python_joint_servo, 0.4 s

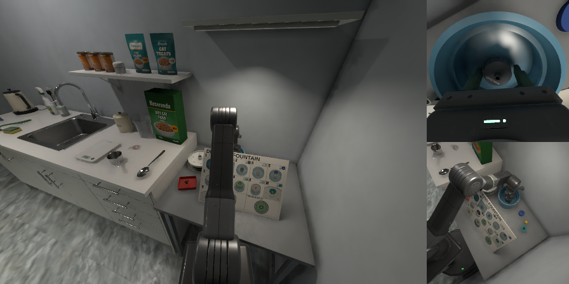R joints 2 63 55 0 62 -149, 712 -87 42, 0 0 -100, -54 -84 0, 69. Torso joints 460. Base. Camera -79 4 720, 82 4 -57, 5 -100 0
arm.servo_j([0.032, 1.095, 0.969, -0.005, 1.077, -2.597])
arm.gripper.move(0.069)
torso.move(0.460)
base.move(0.000, 0.000, 0.000)

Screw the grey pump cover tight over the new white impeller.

arm.servo_j([0.032, 1.097, 0.966, -0.004, 1.080, -2.598])
arm.gripper.move(0.029)
